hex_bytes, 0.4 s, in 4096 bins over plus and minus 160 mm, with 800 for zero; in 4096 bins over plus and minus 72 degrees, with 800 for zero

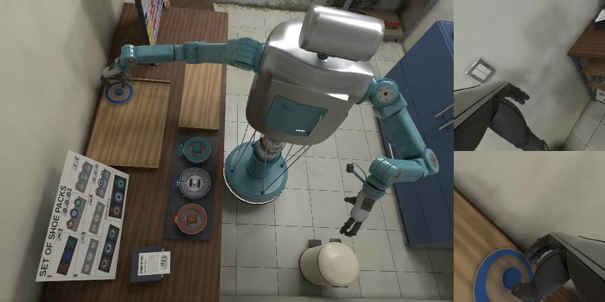R -439 1103 842, -2 100 0, -100 -2 2, 50, tips 15 14 124, 24 79 125, 7 80 125. L 502 906 190, 0 100 0, 27 0 96, 96, tips 15 12 123, 21 -106 124, 4 -106 125. Base. Camera 1176, 8 90 42, 100 -9 0

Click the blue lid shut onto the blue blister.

7FD7F798080080080079D800800800800800800800800800800800800800800800000800800800800800800800800800800800800
